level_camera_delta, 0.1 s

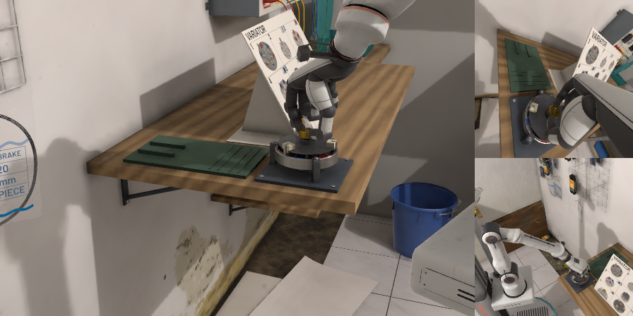R 141 396 1104, 0 100 0, -43 1 90, 13, tips 24 41 154, 25 90 156, 9 62 102, -14 57 91, -30 56 82. Base. Camera 473, 0 37 93, 100 1 0

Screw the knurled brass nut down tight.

R501500500500520500487t501509498i502490497m500500495r500500496l501501496
